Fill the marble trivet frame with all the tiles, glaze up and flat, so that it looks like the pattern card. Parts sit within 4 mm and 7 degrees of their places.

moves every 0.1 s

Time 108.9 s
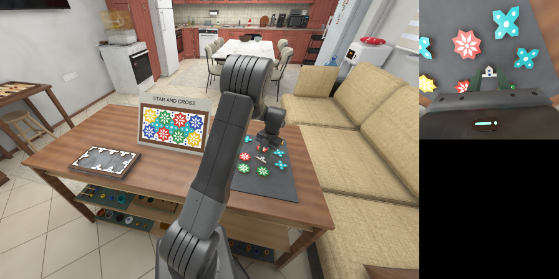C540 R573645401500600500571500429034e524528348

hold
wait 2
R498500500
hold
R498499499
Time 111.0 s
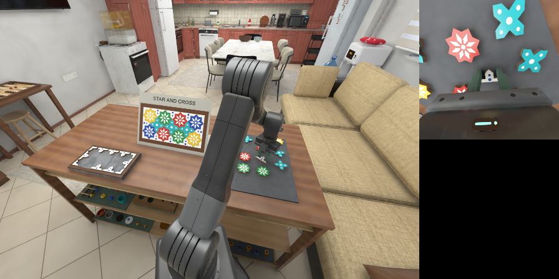C540 R573651400500600500570500428032e525531350

hold
hold
hold
hold
R500490499
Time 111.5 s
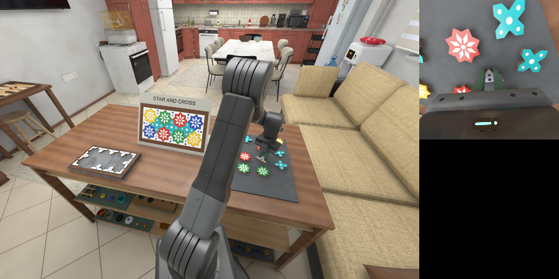C540 R573651400500600500570500428018e525531350

R498481499
R491473497501499500500
R482470496500498500500
R471473494500497500500
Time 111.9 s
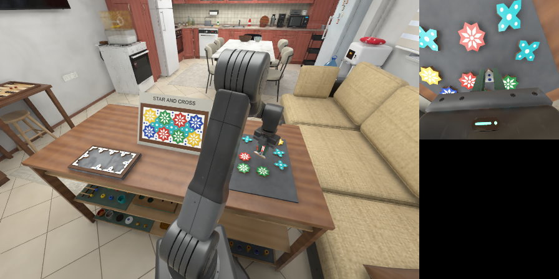C540 R567639400500600501571500430018e520525345

R462480493500496500500
R454487492500496500500
R449492492500497500500
R448495493500496501500
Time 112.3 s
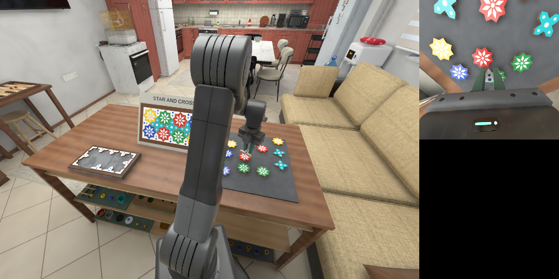C540 R547634396500600501575500434018e509518337

R448496493500496501500
R447496493500497500500
R446496494500496500500
R447497495500496501500
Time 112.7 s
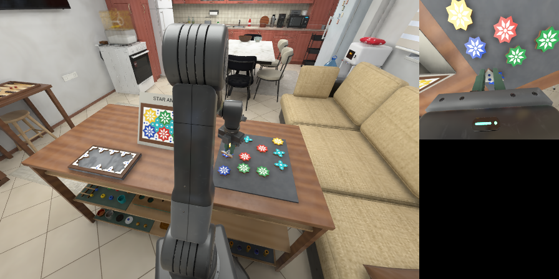C540 R524633394501600501579500439018e498513330

R447498495500496501500
R447498496500496501500
R447499496500497501500
R447499497500497501500
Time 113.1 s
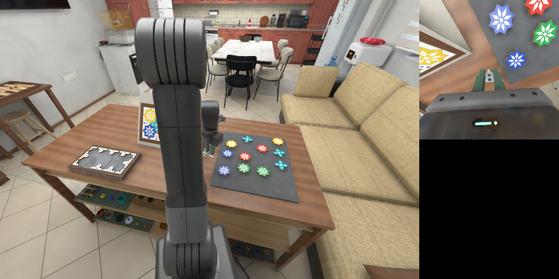C540 R501632392500600500582500443018e489511326

R447500497500496501500
R447500498500496501500
R447500498500496501500
R447501498500496500500
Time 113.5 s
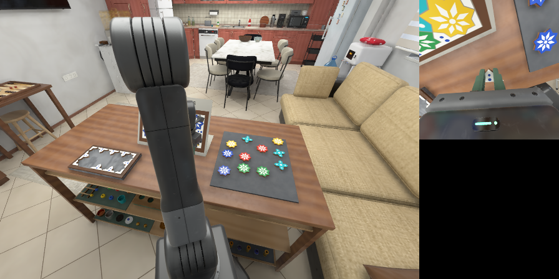C540 R477633391500600500585500448018e482511324

R447501499500496500500
R447501500500496501500
R447501499500497501500
R447501499500497501500
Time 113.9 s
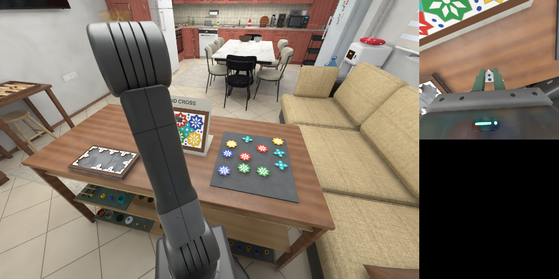C540 R454633391500600500588500453018e473512324

R447502500500496501500
R447502501500496501500
R447502500500496501500
R448502500500496501500
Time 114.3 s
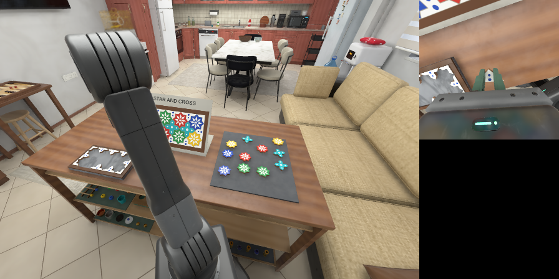C540 R430634391500600500591500458018e462516327

R448502500500496501500
R448502499500497501500
R447502499500497501500
R448501499500496500500
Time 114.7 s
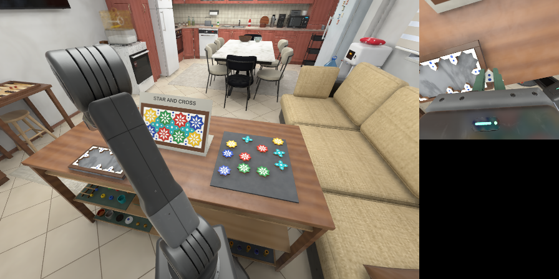C540 R407636391500600500593500463018e450521329

R448501499500496500500
R448501499500496501500
R449502499500496501500
R449503499500496501500
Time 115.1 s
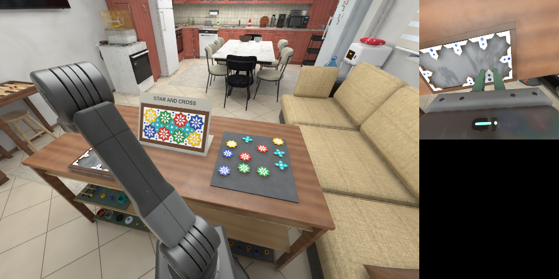C540 R383637391500600500595500469018e438529331

R448505499500497501500
R448508498500497501500
R450510498501496501500
R456511498501496501500
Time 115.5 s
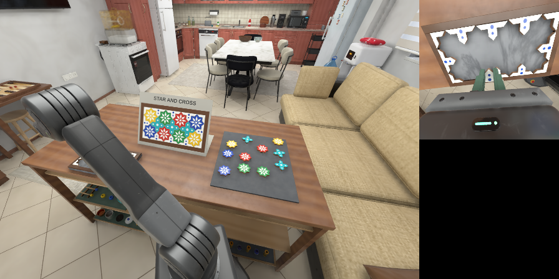C540 R361641390500600501597500474018e424540333

R464511498500496501500
R475509498500497500500
R483506498
R492502499500499501500
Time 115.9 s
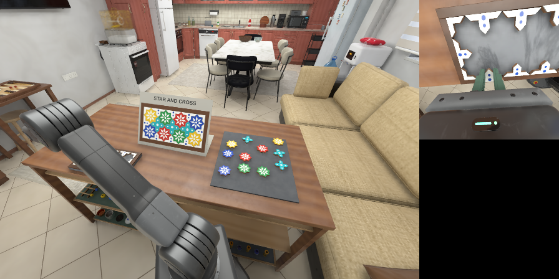C540 R350645390500600500597500478018e416550333

hold
hold
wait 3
R502499500
hold
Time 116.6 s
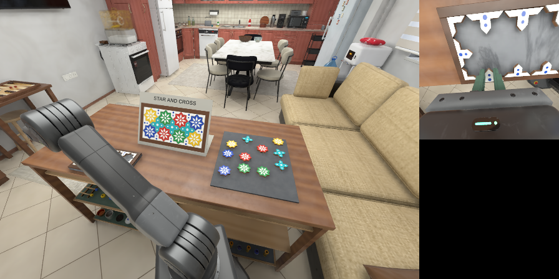C540 R350645390499600500598501478018e415550334

R502499499
hold
hold
hold
R501502499
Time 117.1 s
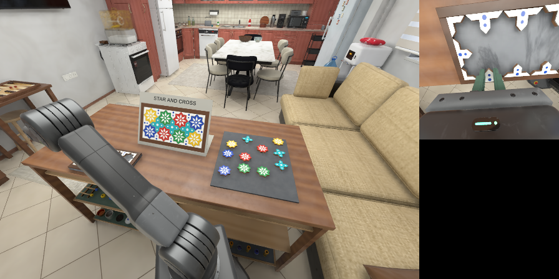C540 R350645390499600500598501478018e415550333

R502505499
R502507499
R501506499
R501505499
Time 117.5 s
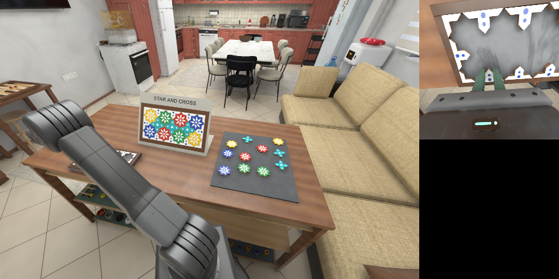C540 R351648389499600500598501478018e415551334

R501503499
R501501500
hold
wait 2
R501499499499500500510
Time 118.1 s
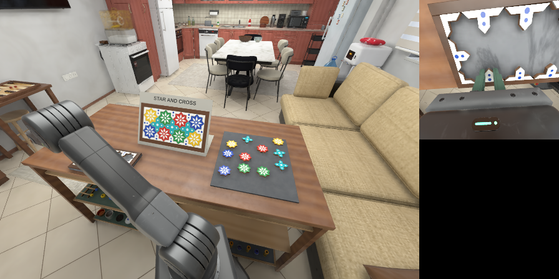C540 R351649390499600500598501478018e415551334

R501499499499500500508
hold
hold
hold
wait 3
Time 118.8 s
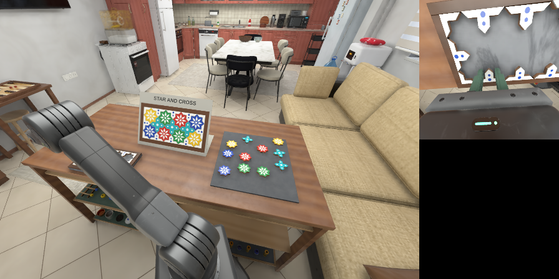C540 R351649389499600499598500478026e414552334

R501490500
R502481500501500501508
R510476500
R519476501500501500500
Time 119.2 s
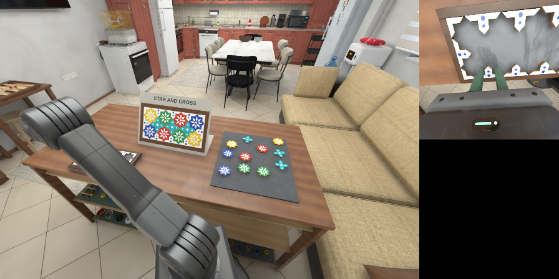C540 R352643390499600500598501478026e417547333

R529481502
R538487501
R546492501
R551496501
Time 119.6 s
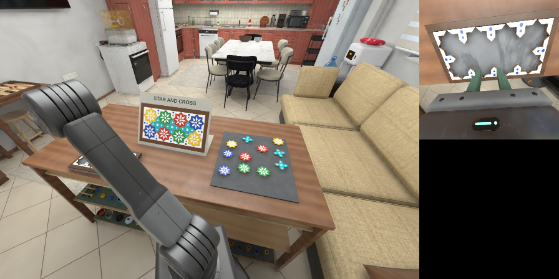C540 R368637391499600500597501477034e428537332

R553498499500501500500
R553497497
R553497497500501499500
R553497496
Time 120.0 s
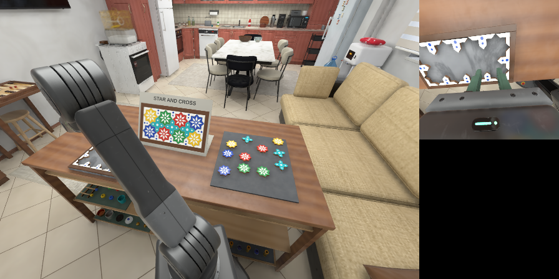C540 R391636390499600500597501476034e441526330

R553497496
R553497496
R553497495500501500500
R553497495
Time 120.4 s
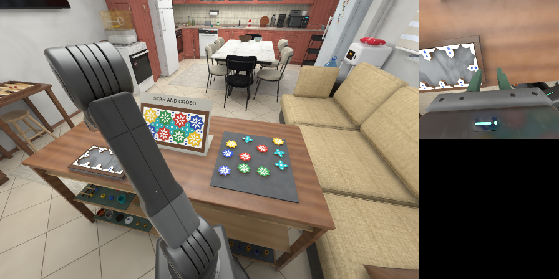C540 R414635388499600500597501475034e454519327

R553497495
R552497495500501499500
R552497496
R553497497
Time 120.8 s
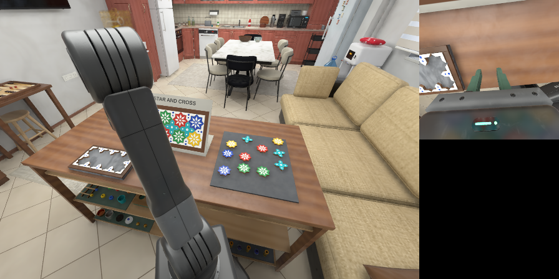C540 R437634386499600500597501474034e465514323

R553497498
R552497498
R552498499500501499500
R553498501
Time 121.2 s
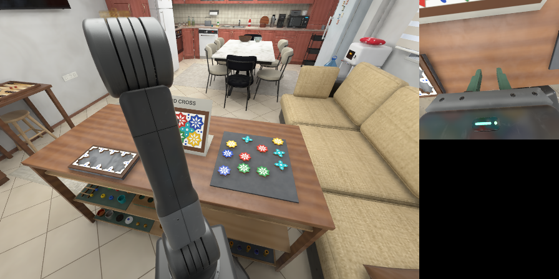C540 R460633386499600500596501474034e475511321

R553498503
R552497505
R552498506500501499500
R552499508
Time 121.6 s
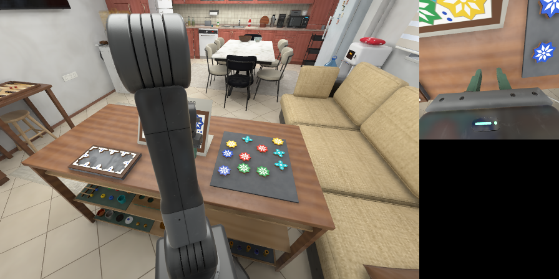C540 R483633388499600500596501473034e483510321

R551499511
R550499514500501499500
R550500517
R549500520
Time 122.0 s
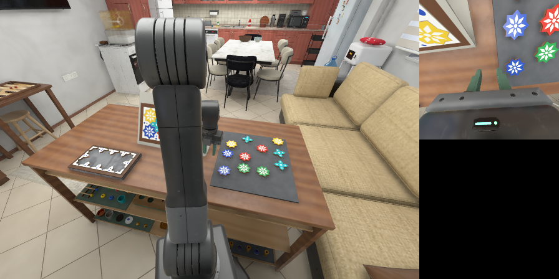C540 R506632393499600500596501472034e490512327

R548501523501501500500
R546501525
R544501528
R543502530500501499500
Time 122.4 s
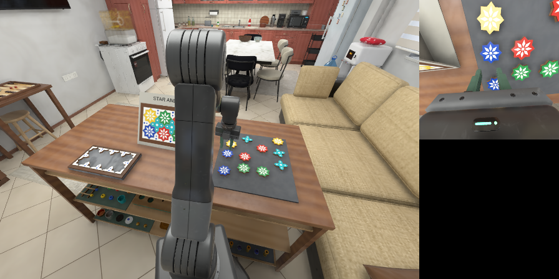C540 R526633404498600500596502471034e499516337

R541503532
R538503534
R536505536
R535507538
